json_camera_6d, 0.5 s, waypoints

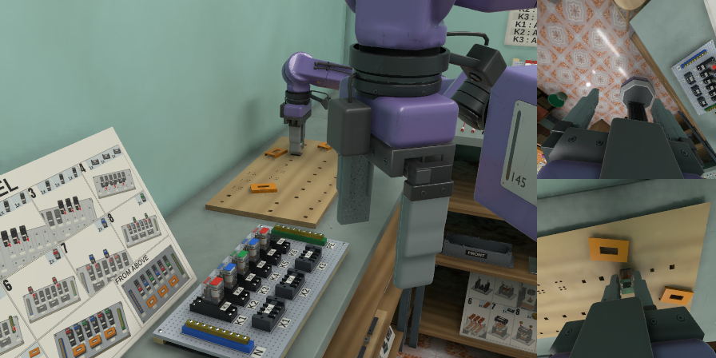R 78 -92 1524, -1 92 39, 35 -36 86, 26. L 91 47 451, -1 92 39, -28 -38 88, 94. Camera 549, 1 -92 -39
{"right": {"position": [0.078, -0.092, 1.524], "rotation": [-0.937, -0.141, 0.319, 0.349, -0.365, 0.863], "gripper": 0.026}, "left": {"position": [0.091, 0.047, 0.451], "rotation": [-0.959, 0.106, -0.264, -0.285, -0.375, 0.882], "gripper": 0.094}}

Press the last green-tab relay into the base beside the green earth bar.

{"right": {"position": [0.078, -0.115, 1.515], "rotation": [-0.937, -0.142, 0.319, 0.349, -0.364, 0.863], "gripper": 0.000}, "left": {"position": [0.091, 0.047, 0.452], "rotation": [-0.959, 0.106, -0.264, -0.285, -0.375, 0.882], "gripper": 0.094}}
